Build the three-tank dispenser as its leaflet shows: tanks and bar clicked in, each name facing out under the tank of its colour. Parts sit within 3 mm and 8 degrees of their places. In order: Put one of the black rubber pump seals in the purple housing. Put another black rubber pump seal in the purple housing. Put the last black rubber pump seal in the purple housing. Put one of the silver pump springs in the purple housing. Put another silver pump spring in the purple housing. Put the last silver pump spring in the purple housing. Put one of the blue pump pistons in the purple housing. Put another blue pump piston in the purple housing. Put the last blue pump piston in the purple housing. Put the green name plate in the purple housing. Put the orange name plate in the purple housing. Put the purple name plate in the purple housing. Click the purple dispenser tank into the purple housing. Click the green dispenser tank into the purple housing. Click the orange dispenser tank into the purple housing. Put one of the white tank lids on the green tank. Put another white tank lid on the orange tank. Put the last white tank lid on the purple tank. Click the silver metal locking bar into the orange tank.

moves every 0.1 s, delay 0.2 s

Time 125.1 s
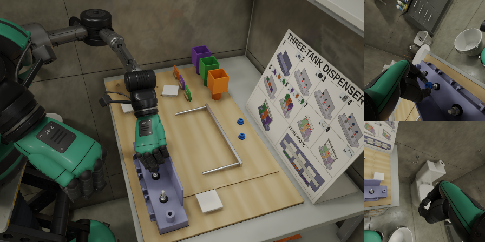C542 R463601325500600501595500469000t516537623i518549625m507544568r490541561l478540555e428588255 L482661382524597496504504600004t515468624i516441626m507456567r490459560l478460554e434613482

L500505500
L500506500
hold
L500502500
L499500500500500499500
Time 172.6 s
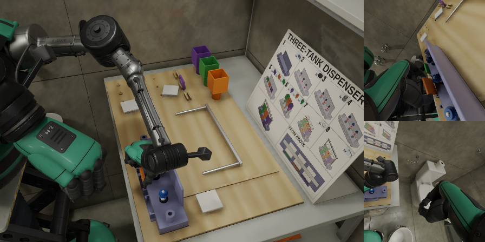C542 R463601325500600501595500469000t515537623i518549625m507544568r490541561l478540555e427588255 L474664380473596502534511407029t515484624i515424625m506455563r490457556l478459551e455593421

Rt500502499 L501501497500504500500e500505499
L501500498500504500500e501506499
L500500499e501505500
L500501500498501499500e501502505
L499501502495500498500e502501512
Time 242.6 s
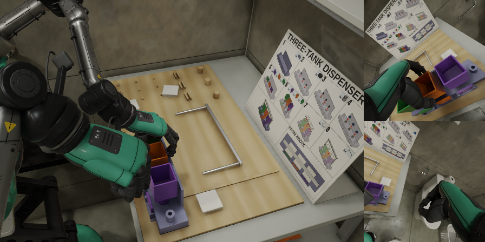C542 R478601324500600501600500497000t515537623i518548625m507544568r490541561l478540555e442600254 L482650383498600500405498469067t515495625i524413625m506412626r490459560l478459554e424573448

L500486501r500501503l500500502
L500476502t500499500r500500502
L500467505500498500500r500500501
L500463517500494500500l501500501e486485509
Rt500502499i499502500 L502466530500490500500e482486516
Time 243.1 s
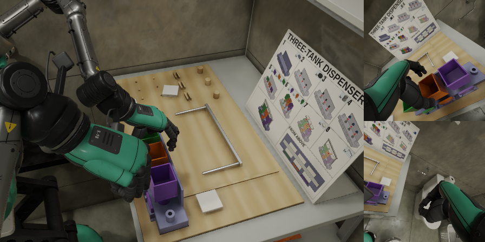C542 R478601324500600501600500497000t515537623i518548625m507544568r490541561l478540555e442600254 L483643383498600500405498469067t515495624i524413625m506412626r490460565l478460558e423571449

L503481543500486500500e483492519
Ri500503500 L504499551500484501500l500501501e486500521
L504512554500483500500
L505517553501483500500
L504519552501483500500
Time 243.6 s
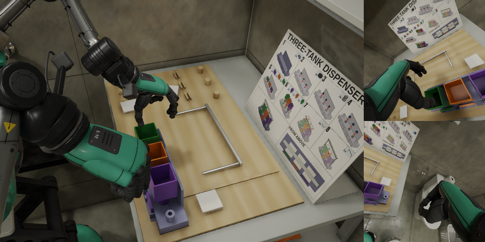C542 R478601324500600501600500497000t515536623i518548625m507544568r490541561l478540555e442600254 L484634401498600499413498450067t515494624i524413625m506412626r490460566l479461559e416567457

L505519552501483500500e493510516
L504519552500482500500e492508515
Rt501503499 L504519552500483500500e492508514
L504519552500483500500
L504519552501483500500
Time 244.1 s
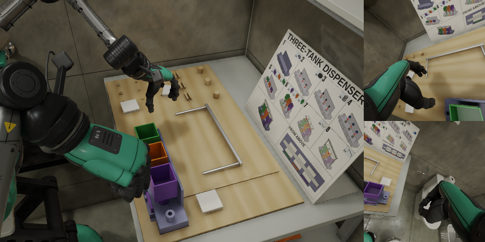C542 R478601324500600501600500497000t515537623i518548625m507544568r490541561l478540555e442600254 L486643427498600499432498427067t515494624i524413625m506412626r490460566l479461560e411571466

Ri499502500 L505519552501483500500
L505519552501483500500e498511508
L504519552500483500500e498512508
Ri500502500 L504518552500483500500e498511507
L504519552501483500500
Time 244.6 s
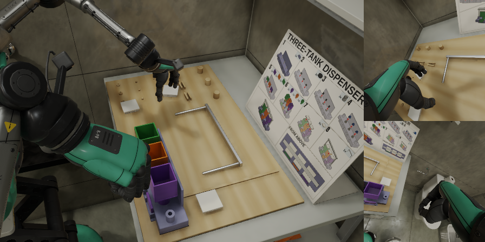C542 R478601324500600501600500497000t515537623i517548625m507544568r490541561l478540555e442600254 L488653453498600499456498410067t515494624i524413625m506412626r490460566l479461560e408577473

L504519552501483500500
L504521548501484499500
L503523543501486499500e503525506
L502524529501490500500
L501523515500495500500
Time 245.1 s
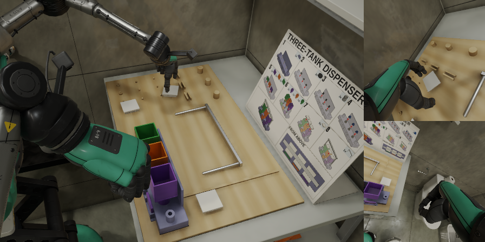C542 R478601324500600501600500497000t515537623i518548625m507544568r490541561l478540555e442600254 L490663479498600499483498401067t515494624i524413625m506412626r490460566l479461560e409585476

L501515504
hold
hold
hold
hold
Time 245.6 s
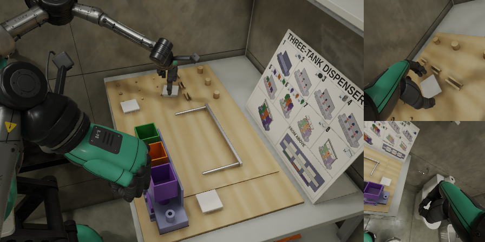C542 R478601324500600501600500497000t515537623i518548625m507544568r490541561l478540555e442600254 L491671484498600499490499401067t515494624i524413625m506412626r490460566l479461560e410592477

L499503500500499499500
L498507500
L498509500
L500509500
L500509500
L500508499
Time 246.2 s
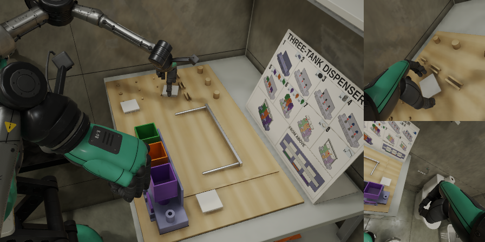C542 R478601324500600501600500497000t515537623i518549625m507544568r490541561l478540555e442600254 L490673484499600499491499400067t515494624i524413625m506412626r490460566l479461560e410593477

L500505500
hold
hold
hold
Lt500495500i500505500m500505500
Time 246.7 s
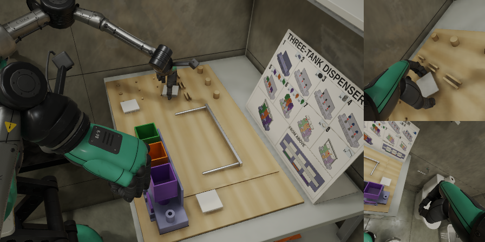C542 R478601324500600501600500497000t515537623i518549625m507544568r490541561l478540555e442600254 L490676484499600499491499400067t515494624i524413625m506412626r490460566l479461560e411595477

hold
Li500505500m500505500
Lt500496500i500505500m500505500
Lt500496500i500505500m500505500
Lt500496500i500505500m500505500
Lt500501500i499500500m500501500
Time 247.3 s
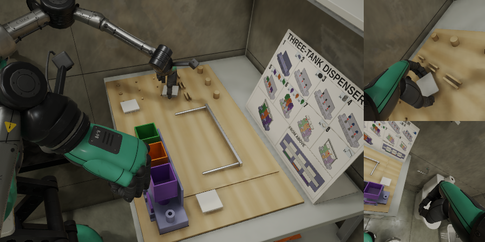C542 R478601324500600501600500497000t515537623i518549625m507544568r490541561l478540555e442600254 L490676484499600499491499400055t515489624i524419625m506419626r490460566l479461560e411595477

Lt500495500i499502500m500502499r500500499l500500499
Lt500490499i499503500m500503499r500500497l501500498
Lt501487499i500505500m500505499l501500497
L500497500r500500497
L499494500t501488499i500507499m500507499r500500497l501499497
L499484498r500500497
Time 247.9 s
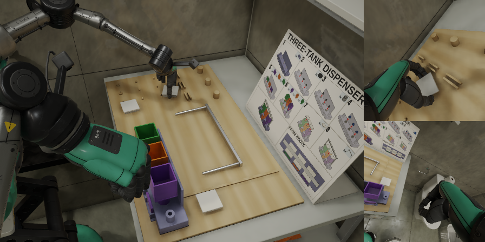C542 R478601324500600501600500497000t515537623i518549625m507544568r490541561l478540555e442600254 L490676484499600499491499400052t515487624i523420626m506420625r490460564l479461558e411595477

L499472496500502500500t500488499r500500497l500500498e495485501
L498462486500506500500r500500497l500500498e491479502
L494460473500511500500e488476503
L492466459500516500500r500499497l500499498e488479502
L492474452500519500500e490482501
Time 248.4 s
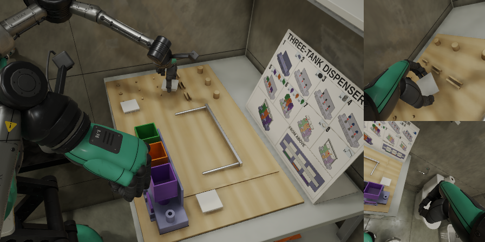C542 R479601324500600501600500497000t515537623i518549625m507544568r490541561l478540555e442600254 L490667482500600499488499401051t515488625i524421625m506421625r490460560l479461554e408590477

L491481449500520500500e493487500
L492482448500520500500r499499499l500499499e496488498
L491483448500520500500e498488496
L491483448499520500500e499488495
L491483448499521500500t501488499r500498499l500499499
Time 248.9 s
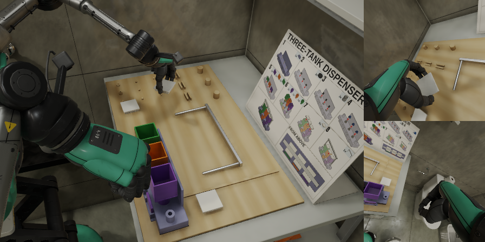C542 R479601324500600501600500497000t515537623i518549625m507544568r490541561l478540555e442600254 L486654459500600500458500409051t515488625i524421625m506421625r490459557l479459552e404581478

L491483448500521501500
L491484448500521501500
L492483448500520500500e505488490
L492483448499520500500e507488487
L491482448499520500500e506488488
